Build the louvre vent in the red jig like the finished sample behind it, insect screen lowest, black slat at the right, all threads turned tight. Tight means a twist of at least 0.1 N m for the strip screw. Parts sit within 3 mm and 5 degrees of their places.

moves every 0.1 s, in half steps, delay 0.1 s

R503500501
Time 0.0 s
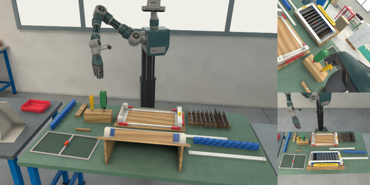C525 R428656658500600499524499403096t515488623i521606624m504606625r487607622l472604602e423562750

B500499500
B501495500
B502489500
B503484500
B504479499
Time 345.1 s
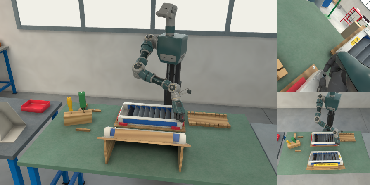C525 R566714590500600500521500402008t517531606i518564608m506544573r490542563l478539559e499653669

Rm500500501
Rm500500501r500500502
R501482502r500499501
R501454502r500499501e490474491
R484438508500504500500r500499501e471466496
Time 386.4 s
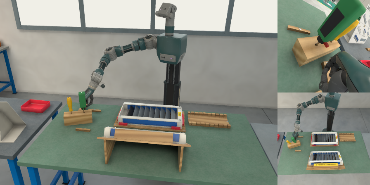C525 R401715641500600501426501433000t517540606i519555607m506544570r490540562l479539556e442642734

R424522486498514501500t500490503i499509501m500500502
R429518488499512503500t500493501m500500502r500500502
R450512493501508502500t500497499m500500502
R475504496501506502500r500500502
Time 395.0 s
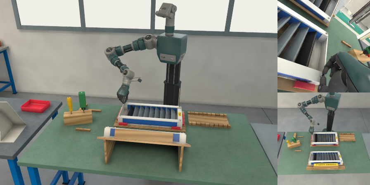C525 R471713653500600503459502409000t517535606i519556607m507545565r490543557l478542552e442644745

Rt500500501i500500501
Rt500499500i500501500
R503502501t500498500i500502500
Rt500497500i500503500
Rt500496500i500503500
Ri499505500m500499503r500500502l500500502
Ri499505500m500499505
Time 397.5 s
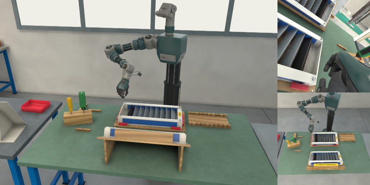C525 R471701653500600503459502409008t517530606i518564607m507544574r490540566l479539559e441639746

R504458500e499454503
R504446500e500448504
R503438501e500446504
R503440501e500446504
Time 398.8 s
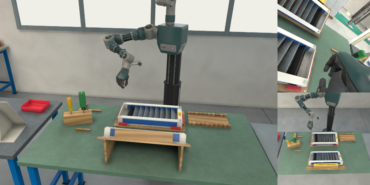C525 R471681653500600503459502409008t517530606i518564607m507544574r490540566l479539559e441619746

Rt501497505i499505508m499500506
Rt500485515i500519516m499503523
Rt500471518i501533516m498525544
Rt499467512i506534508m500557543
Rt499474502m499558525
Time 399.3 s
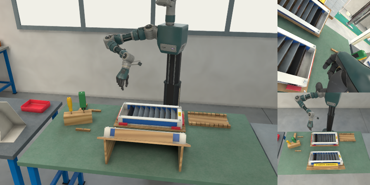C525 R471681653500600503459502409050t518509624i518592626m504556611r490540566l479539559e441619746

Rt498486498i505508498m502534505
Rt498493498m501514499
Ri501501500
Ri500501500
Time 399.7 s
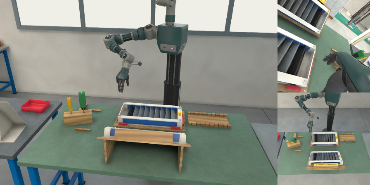C525 R471681653500600503459502409096t515488623i524605624m506604625r490540566l479539559e441619746

hold
hold
hold
hold
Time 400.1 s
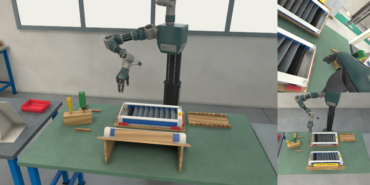C525 R471681653500600503459502409096t515488623i524604625m506606625r490540566l479539559e441619746

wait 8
R481492488499494503500t500509501i500497500m501495500
R456486474500488506500t500514501i500491500m501490500
R430478460500482511500t500516501i500490500m500487500
R417474454500478513500t500512500i500493499m500487500
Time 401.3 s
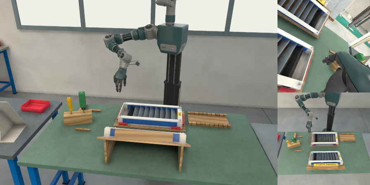C525 R463679649496600503466501406079t515501624i523594626m507597625r490540566l479539559e440617746

R407470452501476515500i500492499m500489500
R407470452499476515500t500512500i500496500m500495500
R409470451499476515500t500501500i500499500
R409470451499476515500t500501500i500498500m500499500e497480469
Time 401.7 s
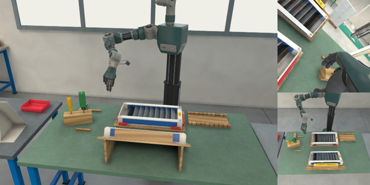C525 R443673638486599502483499402061t515512624i523588626m506587625r490540566l479539559e439613742

R409470451499476515500t500496500
R409470451499476515500
R407472452501476515500
R407472452501476515500
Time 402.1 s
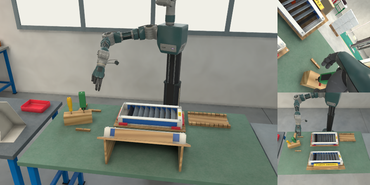C525 R423667628476597499500499400063t515508624i523586625m506586625r490540566l479539559e439610734

R410472453499476515500
R415474455499476515500
R431480464499480513500
R454488474499486509500
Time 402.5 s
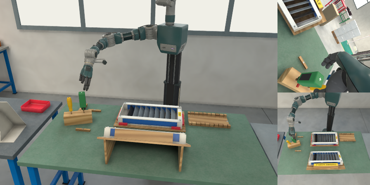C525 R405663618469595494516499401063t515508624i523586625m506586625r490540566l479539559e442610722

R479494489
R495496498
hold
hold
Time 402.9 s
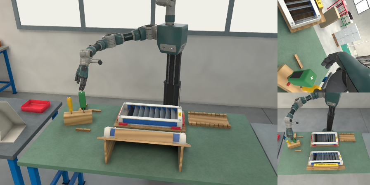C525 R402662616467594493519499402063t515508624i523586625m506586625r490540566l479539559e443610718

hold
hold
R505522502
R506548504
R505568507501502502500
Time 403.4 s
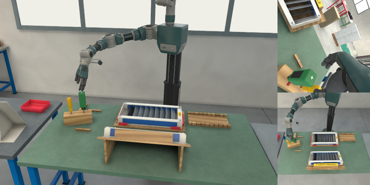C525 R402665617467594493519500402063t515508624i523586625m506586625r490540566l479539559e443613718

R504570505e509530490
R505560502e510526486
R506544500e508516486
R507522502e505512490
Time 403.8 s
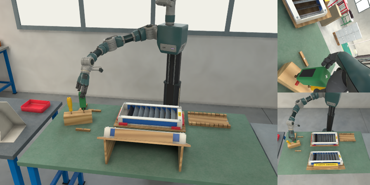C525 R402679617466594494518500402063t515508624i523586625m506586625r490540566l479539559e445617717

hold
R503496503
hold
Rt500503500i500497500m500497500
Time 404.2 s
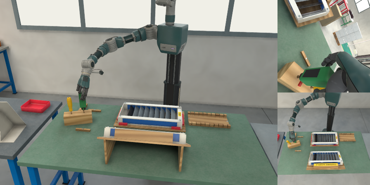C525 R402680617466594494518500402063t515508624i523586625m506586625r490540566l479539559e445618717

Rt500505500i500495500m500495500
Rt500505500i500495500m500495500
Rt500505500i500495500m500495500
Rt500504500i500495500m500495500
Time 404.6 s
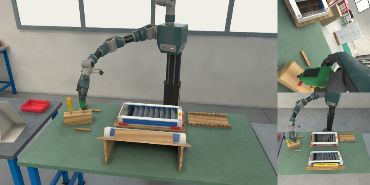C525 R402680617466594494518500402052t515513624i523580625m506581625r490540566l479539559e445618717

Rt500504500i500495500m500495500
Rt500504500i500495500m500495500
Rt500504500i500495500m500495500
Rt500504500i500495500m500495500
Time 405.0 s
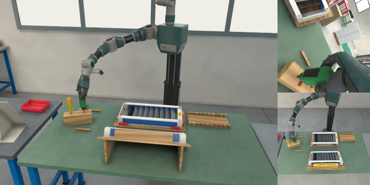C525 R402680617466594494518500402041t515518624i523574625m506575625r490540566l479539559e445618717

Rt500504500i500495500m500495500
Rt500507499i500497499m500497499
Rt502524494i499490497m500490496r500501498l500500498
Rt503538487i498482495m499483493r500500497
Rt504540485i498480495m499481493l501500497
Rt504541484i498478494m499480492r500500497
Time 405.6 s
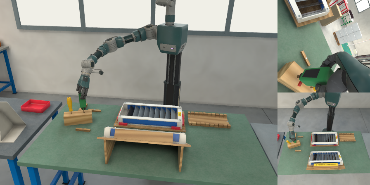C525 R402681617466594494518500402036t515521624i523572625m506572625r490540563l479539557e445618717

Rr500500497l501501498
Rr500500497l500500498
Rr500500497l500500498
hold
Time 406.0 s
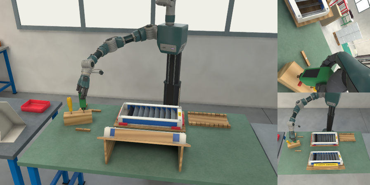C525 R402681617466594494518500402036t515521624i524572625m506572625r491540560l479540554e445618717

Rr500501497l500501498
hold
hold
Rr499501499l500501499
hold
hold
Rr500501499l502497502
hold
hold
Rl501499501
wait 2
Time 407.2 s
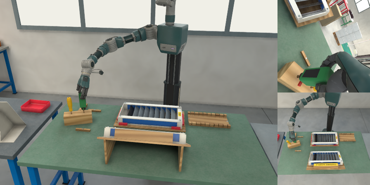C525 R402681617466594494518500402036t515521624i524572625m506572625r490542557l480538554e445618717

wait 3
R505472502
R505446502
R504424500
R507420502
R507412502
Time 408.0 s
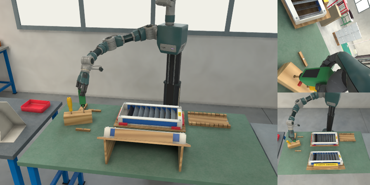C525 R402671617466594494518500402036t516521624i524572625m506572625r490542557l480538554e443613719

R515412501
R551436494e493472505
R591466487e495480508
R618488486e496488508
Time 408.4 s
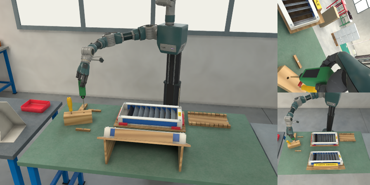C525 R408656616466594494518500402036t515521624i524572625m506572625r490542557l480538554e441607722

R624494483e499492498
R622500484
R620502485
R620500485
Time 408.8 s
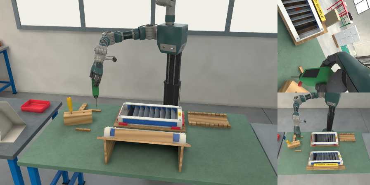C525 R432656613466594494518500402036t515521624i524572625m506572625r490542557l480538554e441606721

R622498484500498500500
R622500484
R622500484e515504456
R620500485e519500448
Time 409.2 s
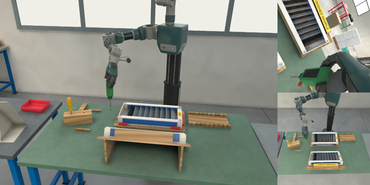C525 R456657609466594494518500402036t515521624i524572625m506572625r490542557l480538554e444608714

R620498483
R621498482
R621498482500498500500
R622500484
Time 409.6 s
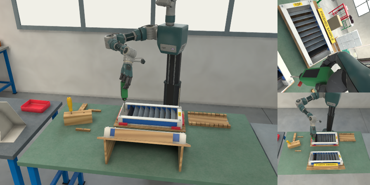C525 R480657606466594494518500402036t515521624i524572625m506572625r490542557l480538554e450609701

R620500483e545506432
R620498483e551500430
R620498483e557502430
R620500483500498500500e562506432
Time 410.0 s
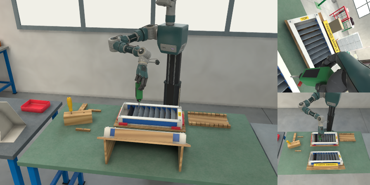C525 R504657602466594494519500402036t515521624i524572625m506572625r490542557l480538554e460610687

R620500483e569508434
R620500483e574506436
R620500483e581504438
R620500483e587506442
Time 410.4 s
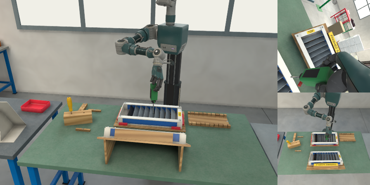C525 R528658598466594494520500402036t515521624i524572625m506572625r490542557l480538554e475611674

R620502483e593504446
R620506483497498499500e594508454
R613506481e594504460
R591506487
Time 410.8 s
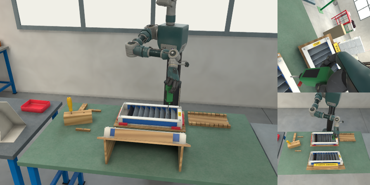C525 R553659594466594493520500402036t515521624i524572625m506572625r490542557l480538554e495612664

R564502493
R532500499
hold
R499498503
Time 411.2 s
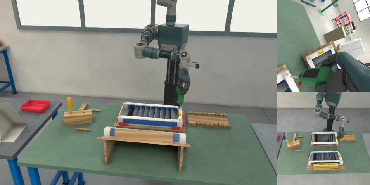C525 R564660592466594493521500402036t515521624i524572625m506572625r490542557l480538554e502613662

R499498503500500500500
hold
R503498503
R509506501
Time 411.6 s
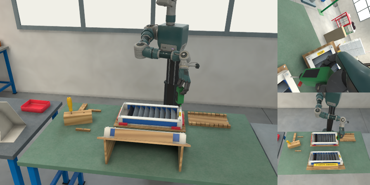C525 R564660592466594493520500402036t515521624i524572625m506572625r490542557l480538554e503613662

R516516496
R516518496
R510514498
R502510499
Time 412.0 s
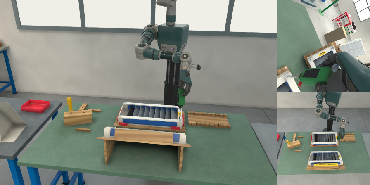C525 R566663591466594493521500402036t515521624i524572625m506572625r490542557l480538554e505615661

R498510501
R497514499
R497516499
R497516499
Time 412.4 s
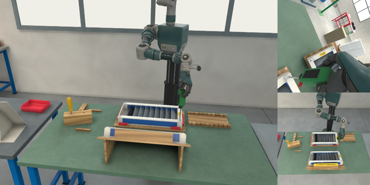C525 R566664591467594492521499402035t512522624i524571625m506572625r490542557l480538554e506615661

hold
hold
hold
hold
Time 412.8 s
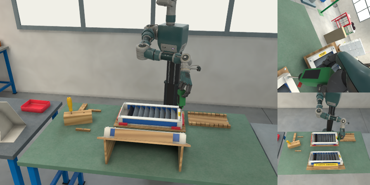C525 R566664590467594492521499402035t512522624i524571625m506573625r490542557l480538554e506615661

R500512506
R501510508
hold
hold
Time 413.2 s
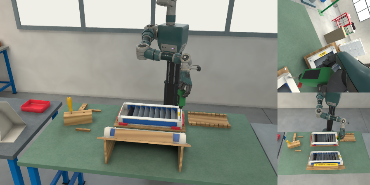C525 R566664591467594492521499402035t512521624i524571625m506573625r490542557l480538554e506615661

hold
hold
hold
hold
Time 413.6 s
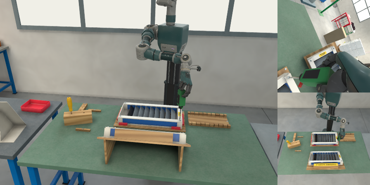C525 R566664591467594492521499402035t512521624i524571625m506573625r490542557l480538554e506615661

R501510502
hold
hold
R500510504
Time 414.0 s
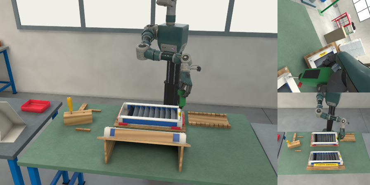C525 R567664591467594492521499402035t513521624i524571625m506572625r490542557l480538554e506615661

hold
hold
hold
R499510503
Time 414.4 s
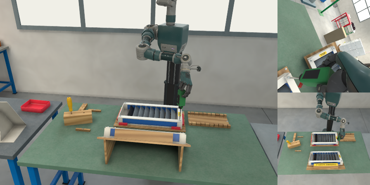C525 R567665591467594492521499402035t512521624i524571625m507573625r490542557l480538554e506616661

hold
hold
hold
R500510504
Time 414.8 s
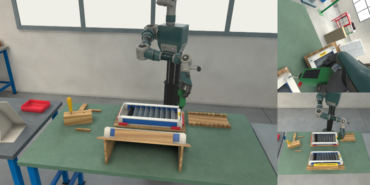C525 R567665591467594492521499402035t513521624i524571625m506572625r490542557l480538554e506616662

hold
hold
R499510503
hold
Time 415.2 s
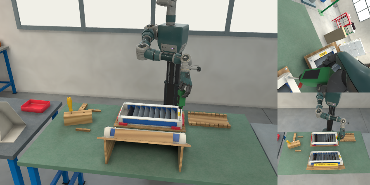C525 R566665591467594492521499402035t512521624i524571625m507573625r490542557l480538554e506616662

hold
hold
R500510504
hold
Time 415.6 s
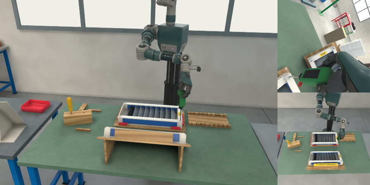C525 R567665591467594492521499402035t513521624i524571625m506572625r490542557l480538554e506616662

hold
R499510503
hold
hold
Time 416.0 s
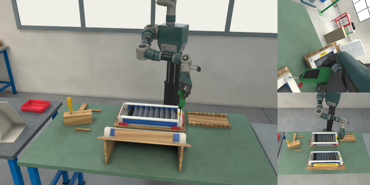C525 R566665591467594492521499402035t512521624i524571625m506572625r490542557l480538554e506616662

hold
hold
hold
R501512502
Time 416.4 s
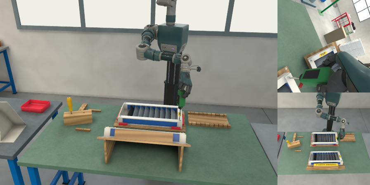C525 R566665591466594492521499402035t512521624i524571625m506573625r490542557l480538554e506616662

hold
R500512504
R500512504
hold
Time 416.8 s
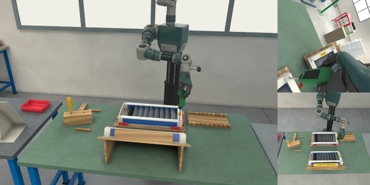C525 R567665591466594492521499402035t511522624i524571625m506573625r490542557l480538554e506616662

hold
hold
hold
hold
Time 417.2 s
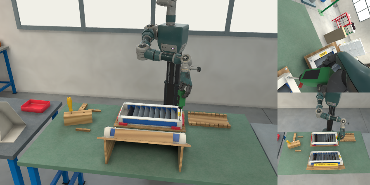C525 R567665591466594492521499402035t512521624i524571625m506573625r490542557l480538554e506616662

hold
hold
hold
hold
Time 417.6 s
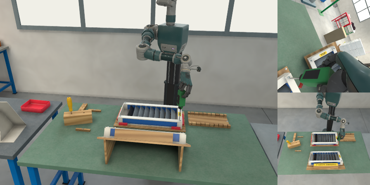C525 R567665591466594492521499402035t512521624i524571625m506573625r490542557l480538554e506616662

hold
hold
hold
hold
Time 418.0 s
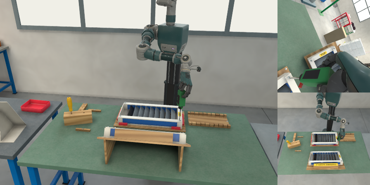C525 R567665591466594492521499402035t512521624i524571625m506573625r490542557l480538554e506616662

hold
hold
R499504503
R499496503
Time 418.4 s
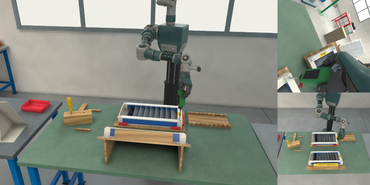C525 R567665591466594492521499402035t512521624i524571625m506573625r490542557l480538554e506616662

R499494503
hold
hold
hold
